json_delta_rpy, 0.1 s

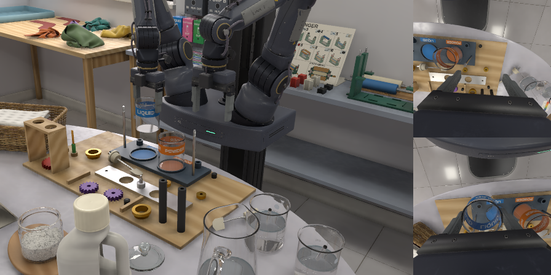R 304 -112 893, 0 -1 -100, 0 100 -1, 82. L 380 198 972, 0 0 -100, 0 100 0, 97. Base. Camera 1292 821 1385, -75 -52 -41, -59 81 5

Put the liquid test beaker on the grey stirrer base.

{"right": {"position": {"x": 18.7, "y": 11.0, "z": -8.3}, "grip": 0.66}}
